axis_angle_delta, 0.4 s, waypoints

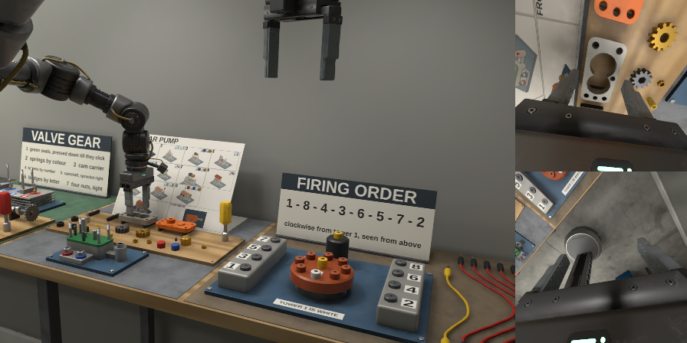R 499 -389 486, 0 0 -100, 0 -100 0, 110. L 587 408 55, 0 0 -100, -87 -49 0, 70. Camera 36 -891 484, 60 77 -22, 79 -61 3

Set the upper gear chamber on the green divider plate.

right position: 0.0 0.0 0.0
left position: 0.1 0.0 -2.7
